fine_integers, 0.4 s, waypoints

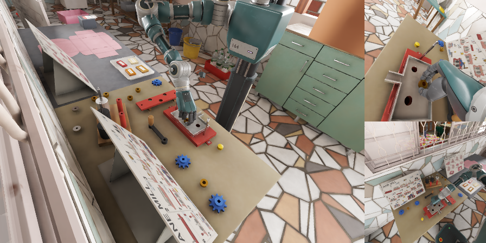R 428 0 40, 0 0 -100, 42 91 1, 19, tips 15 28 124, 24 62 126, 6 63 125, -10 42 56, -22 42 51. Base. Camera 905 317 592, -58 -41 -71, -67 74 11
42808,22,4012,6810,30638,75,1935,1470,2797,12424,2355,6160,12553,569,6305,12469,-971,4222,5611,-2204,4193,5124,0,0,0

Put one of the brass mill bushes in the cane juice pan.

42846,-37,3823,6808,30627,78,434,1670,3897,12223,2255,5460,12353,569,5905,12369,-1071,4322,5511,-2150,4122,5149,2,-21,1
